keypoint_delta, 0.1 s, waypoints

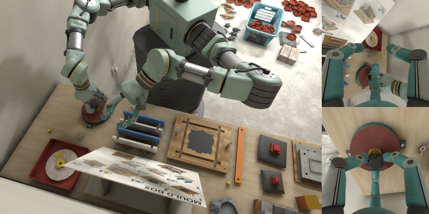R -286 783 463, 0 100 0, -83 0 -56, 33, tips 0 -23 146, 22 13 146, -22 13 146. L -143 585 300, -67 57 -48, -47 -82 -33, 52, tips 0 34 147, 30 -17 147, -29 -17 147. Base. Camera 856, 2 86 50, 100 -3 0

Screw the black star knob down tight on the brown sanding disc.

R500500500487499491513499509t500510496i485491493m513493494 L501500499495496501499504504t500501500i501500500m500500500 B500500500
